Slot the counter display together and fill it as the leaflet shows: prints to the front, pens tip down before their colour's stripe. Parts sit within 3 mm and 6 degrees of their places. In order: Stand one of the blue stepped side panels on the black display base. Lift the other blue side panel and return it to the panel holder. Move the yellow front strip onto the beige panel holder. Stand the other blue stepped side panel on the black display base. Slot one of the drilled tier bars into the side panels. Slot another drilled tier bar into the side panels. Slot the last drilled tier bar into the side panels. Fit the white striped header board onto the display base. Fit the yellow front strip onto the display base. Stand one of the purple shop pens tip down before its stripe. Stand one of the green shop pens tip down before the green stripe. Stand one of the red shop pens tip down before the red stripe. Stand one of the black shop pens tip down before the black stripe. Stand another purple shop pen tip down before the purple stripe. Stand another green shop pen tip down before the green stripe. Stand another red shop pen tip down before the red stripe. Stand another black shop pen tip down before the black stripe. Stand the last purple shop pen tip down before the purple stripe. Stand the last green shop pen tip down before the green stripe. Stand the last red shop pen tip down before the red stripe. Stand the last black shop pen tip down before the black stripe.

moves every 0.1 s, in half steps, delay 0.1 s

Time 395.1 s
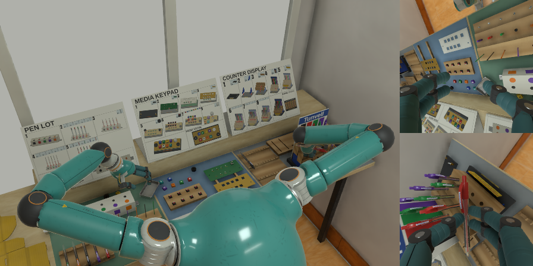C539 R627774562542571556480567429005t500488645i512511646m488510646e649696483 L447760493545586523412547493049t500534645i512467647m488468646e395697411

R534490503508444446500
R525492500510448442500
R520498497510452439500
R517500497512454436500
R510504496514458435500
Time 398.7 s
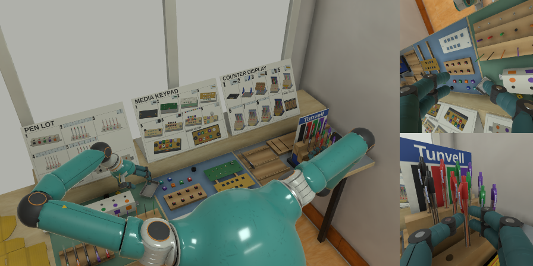C539 R639785569522499598598499478005t500488645i512511646m488511646e643713501 L447760493545586523412547493049t500534645i512467647m488468646e395697411

R499502501
R499502493
R497502489
R499502496
R501502504
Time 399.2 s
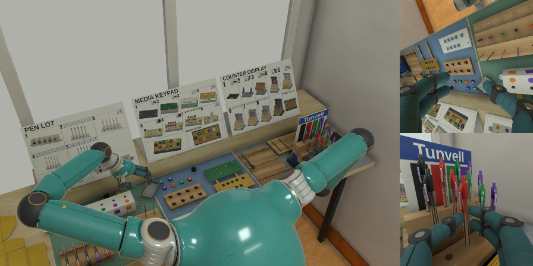C539 R639785569522499598598499478005t500488645i512511646m488511646e643714501 L447760493545586523412547493049t500534645i512467647m488468646e395697411

R503502511
R503502508
R501506501
R499508496
R499510496
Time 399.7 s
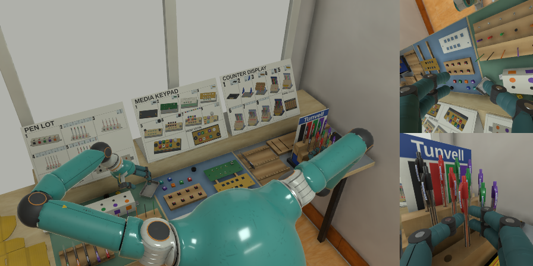C539 R639786570522499598598499478005t500488645i512511646m488511646e643715502 L447760493545586523412547493049t500534645i512467647m488468646e395697411

R499512499
R500510500
hold
hold
Rt500507497i500496498
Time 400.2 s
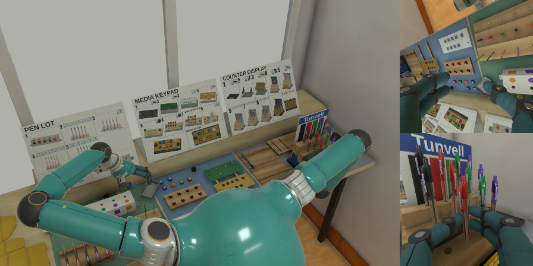C539 R639788569522499598598499478005t500488645i512511646m488511646e642717503 L447760493545586523412547493049t500534645i512467647m488468646e395697411

Rt500503499i500498499m500497499
Rt500499500i500501500m500501500
Rt500498500i500502500m500502500
Rt500498500i500502500m500503500
Ri500502500m500502500
R499500499i500502500m500502500
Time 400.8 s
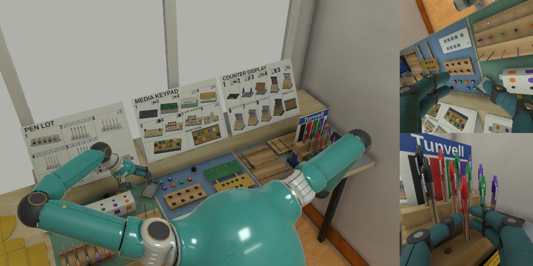C539 R639788569522499598598499478009t500486645i512513646m488513646e642716503 L447760493545586523412547493049t500534645i512467647m488468646e395697411

R496500482t500499500
R491500460m500501500
R484498456497500508500t500499500i500501500
R477492466494500520500
R476486482486500540500
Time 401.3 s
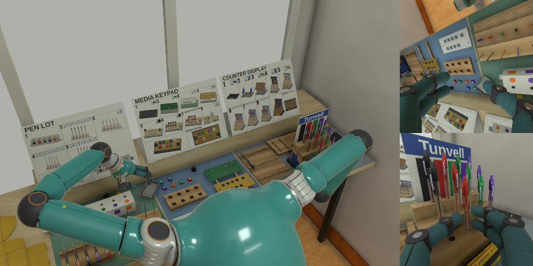C539 R637788563522500598598501478013t500485645i512515646m488515646e643716502 L447760493545586523412547493049t500534645i512467647m488468646e395697411

R475484497478502560500
R472480509473506569500
R470480513472510571500
R468480516471516569500
R466482517471520567500e512462442
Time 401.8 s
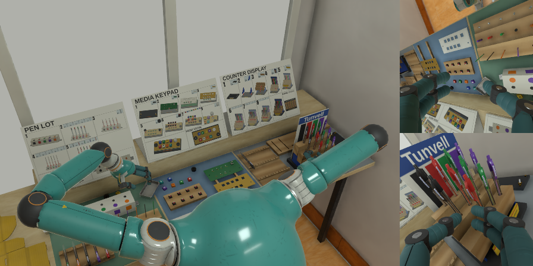C539 R629784562518531594583546469013t500484645i512515647m488515646e647699488 L447760493545586523412547493049t500534645i512467647m488468646e395697411

R462484519471524564500
R459486519468526561500
R459490519468530555500
R458488520471532552500e489484514
R458492520469534548500e486490526
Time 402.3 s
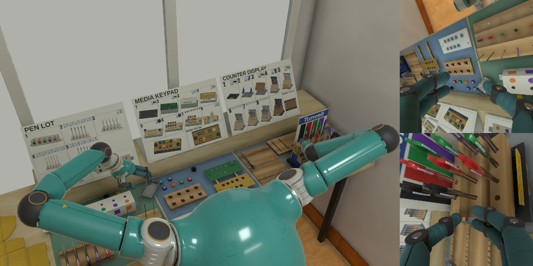C539 R618780567510564576535569437013t500484645i512515647m488515646e648693479 L447760493545586523412547493049t500534645i512467647m488468646e395697411

R455496520468538544500
R449498520468540541500
R444500523465544541500
R436504524462550541500
R428510524458554537500
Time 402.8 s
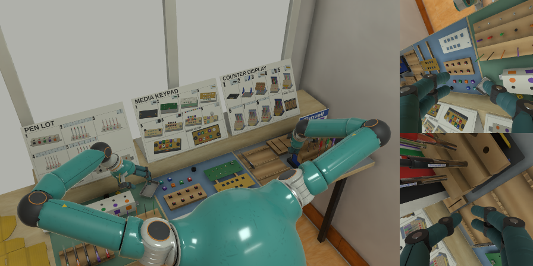C539 R605779572501586551481550416013t500484645i512515647m488515646e645695489 L447760493545586523412547493049t500534645i512467647m488468646e395697411

R421514526456554533500
R414522527456556527500
R410528529458556520500
R405540527460552514500e417558590
R405550525465544510500e413554577
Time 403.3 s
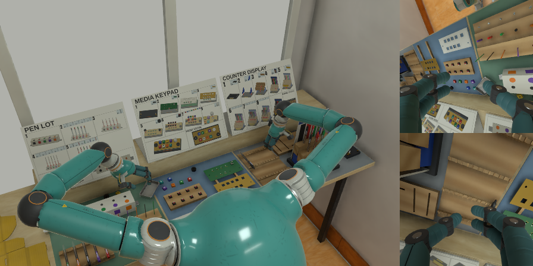C539 R582784579491599514429503429013t500484645i512515647m488515646e632710513 L447760493545587523412547493049t500534645i512467647m488468646e395697411

R419552519475532506500e423546556
R436548513486522503500
R452542509493514501500
R467540504494508500500
R482518504
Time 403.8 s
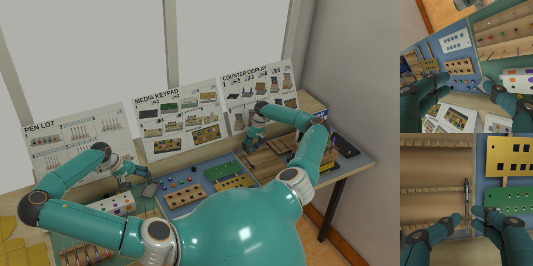C539 R561797582486599494413485454013t500484645i512515647m488515646e613723527 L447760493545587523412547493049t500534645i512467647m488468646e395696411

hold
hold
R503500500500500500500
hold
R500504500
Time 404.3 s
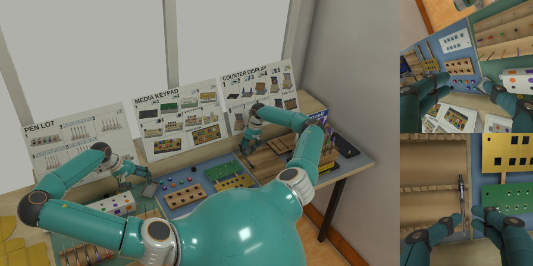C539 R559800583486599493412485455013t500484645i512515647m488515646e610724528 L447760493545586523412547493049t500534645i512467647m488468646e395696411

R500514500
R500528500
R501534501
R500532500
R500530500
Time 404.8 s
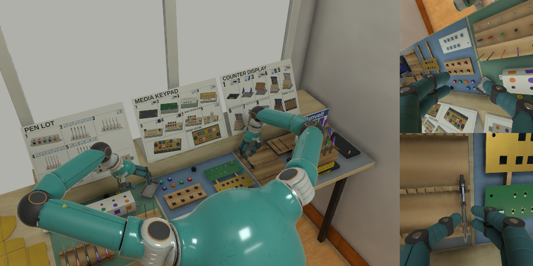C539 R559805583486599493412485455013t500484645i512515647m488515646e609727529 L447760493545586523412547493049t500534645i512467647m488468646e395696411

R500526500
R500522500
R500520500
R500512500
hold
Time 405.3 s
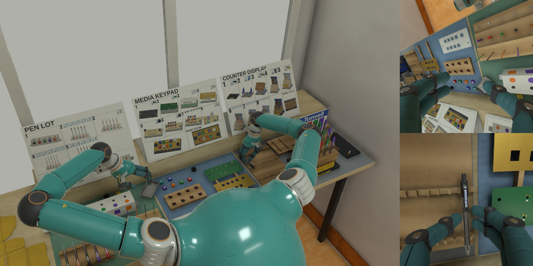C539 R559812583486599493412484455013t500484645i512515647m488515646e608731529 L447760493545586523412547493049t500534645i512467647m488468646e395696411

hold
Rt500503500i500496500m500496500
Rt500504500i500495500m500495500
Ri500495500
Rt500499500i500495500m500495500
Rt500502499i500498499m500498499
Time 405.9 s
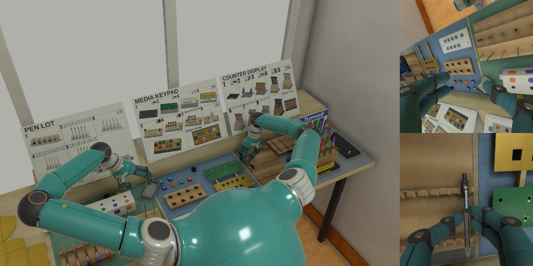C539 R559812583486599493412485455008t500487645i512512647m488511647e608731529 L447760493545586523412547493049t500534645i512467647m488468646e395696411

Rt500506497i500496498m500496498
Rt500511496i500495497m500495497
Rm500494497
R500498500i500494498
R501482501t500508497
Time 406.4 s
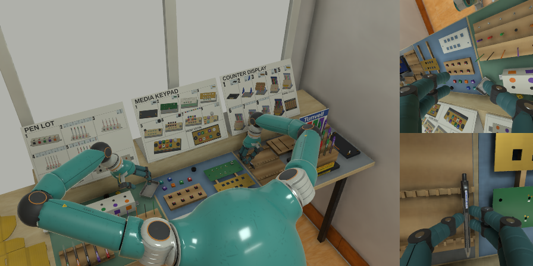C539 R559812583486599493412485455006t500488645i512511646m488511646e608731529 L447760493545586523412547493049t500534645i512467647m488468646e395696411

R503466500
R507460501510488499500i500493497
R514464503521474496500
R525468506532458493500e545460480
R530474507541446487500
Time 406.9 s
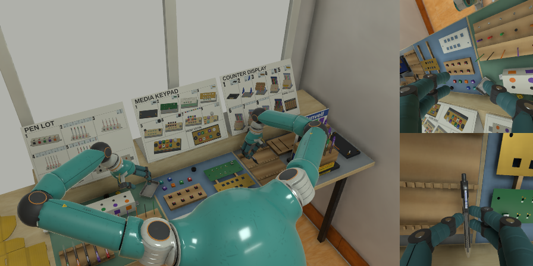C539 R562804584489599503419493442006t500488645i512511646m488511646e613726527 L447760493545586523412547493049t500534645i512467647m488468646e395696411

R528478508544442481500
R525480508542442477500
R524482507541444473500
R523482506539446469500
R523482503539448463500
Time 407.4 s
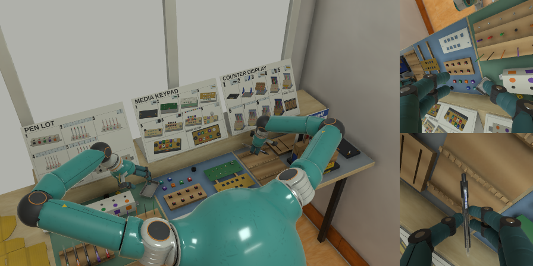C539 R570797587498592540463536414006t500488645i512511646m488511646e624718520 L447760493545586523412547493049t500534645i512467647m488468646e395697411

R524482498538450459500
R528482494537454455500
R535482490537456452500
R541480484535458447500
R549478479534462443500
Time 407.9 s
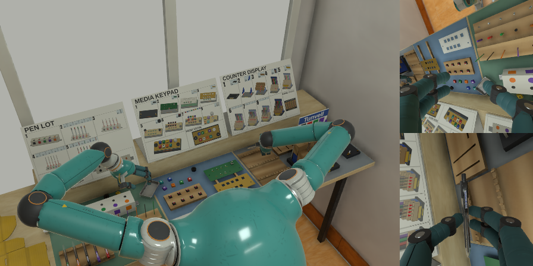C539 R578792586507570571524568430006t500488645i512511646m488511646e631715515 L447760493545586523412547493049t500534645i512467647m488468646e395697411

R558476470534468440500
R565474463534472438500
R573472457531474435500
R582470451528478435500
R589468444527484439500
